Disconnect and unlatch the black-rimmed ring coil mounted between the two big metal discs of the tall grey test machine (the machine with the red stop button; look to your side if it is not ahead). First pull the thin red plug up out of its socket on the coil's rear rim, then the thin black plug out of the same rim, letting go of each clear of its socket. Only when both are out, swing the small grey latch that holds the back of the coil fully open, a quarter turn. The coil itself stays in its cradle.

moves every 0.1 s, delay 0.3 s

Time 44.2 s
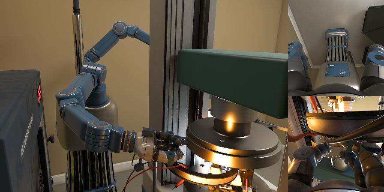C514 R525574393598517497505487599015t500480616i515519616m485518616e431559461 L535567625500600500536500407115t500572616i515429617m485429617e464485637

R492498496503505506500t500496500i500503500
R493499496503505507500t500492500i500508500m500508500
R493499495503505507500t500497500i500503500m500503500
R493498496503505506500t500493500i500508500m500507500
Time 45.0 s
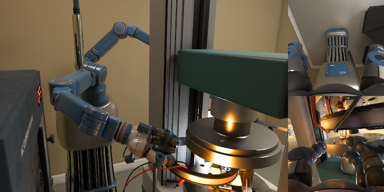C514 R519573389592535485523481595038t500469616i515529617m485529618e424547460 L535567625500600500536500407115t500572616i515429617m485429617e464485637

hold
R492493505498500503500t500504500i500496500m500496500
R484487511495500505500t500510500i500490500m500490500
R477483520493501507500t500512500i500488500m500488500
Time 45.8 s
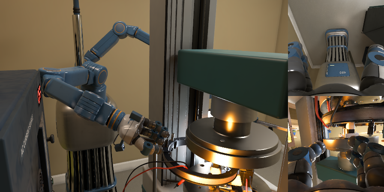C514 R511567396588543480526491596035t500471616i515528618m485528618e413538462 L535567625500600500536500407115t500572616i515429617m485429617e464485637

R493503543500503504500t500506498i500495499m500495499
R495508537501502503500t500509496i500492497m500492497
R497514528501501502500t500499500i500501500m500501500
R500519514t500502499i500497499m500498499
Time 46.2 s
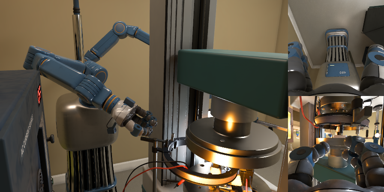C514 R504565416582551474531498595022t500478615i515522617m485522617e399516473 L535567625500600500536500407115t500572616i515429617m485429617e464485637

R501520502t500495503i500502502m500503502
R501512498t500499501i500500501m500500501
R500503499t500503499i500498499m500497499
Rt500498501i500501501m500501501
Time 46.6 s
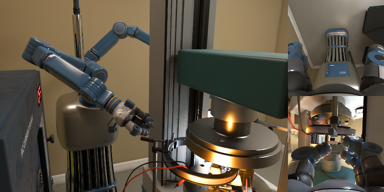C514 R504573423581552473532498595017t500480614i515520616m485520616e399514474 L535567625500600500536500407115t500572616i515429617m485429617e464485637

hold
R500500499
R497500493
R494500487
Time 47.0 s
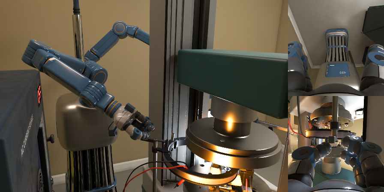C514 R504574423581552474532498595017t500480614i515520616m485520616e399514474 L535567625500600500536500407115t500572616i515429617m485429617e464485637

R493500485
R493500484
R496501482
R499501482500501500500
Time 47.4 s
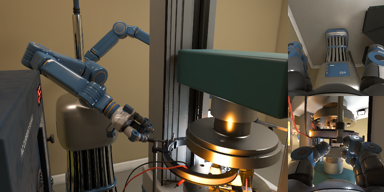C514 R502574419581552474532498595022t500477615i515521618m485521617e398517473 L535567625500600500536500407115t500572616i515429617m485429617e464485637

R503501483e509504494
R506501484i500498499
R507501488
R506501492i500498499
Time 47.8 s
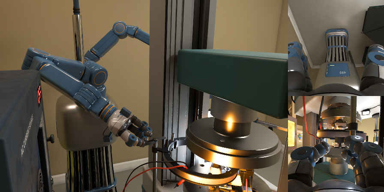C514 R501574411581552473533498595022t500477615i515523618m485521617e399522471 L535567625500600500536500407115t500572616i515429617m485429617e464485637

R503500496
Ri498499500
hold
Ri497499500
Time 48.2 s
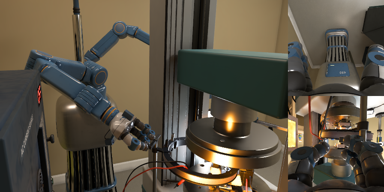C514 R503574407581553474532498595022t500477615i517521617m485521617e402524469 L535567625500600500536500407115t500572616i515429617m485429617e464485637

R501499499
R495496502i496500500
R487491507500500501500t500497500i496503500m500504500
R478484513501501504500t500491500i499510500m500509500
R474477517502501506500t500486501i501515501m500514500
R476473520504501510500t500483500i502516501m500515500
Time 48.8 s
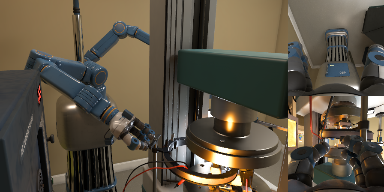C514 R502574407581552473533498595021t500477615i515521617m485521617e401523469 L535567625500600500536500407115t500572616i515429617m485429617e464485637

R479471521505501512500t500487500i501514500m500513500
R483475518504501511500m500509500
R487481514503501509500i500505500
R493490508502500505500
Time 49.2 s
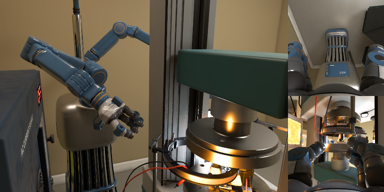C514 R492564414575561474534498594043t500466616i515532617m485532617e396508478 L535567625500600500536500407115t500572616i515429617m485429617e464485637

R498497502
hold
hold
hold
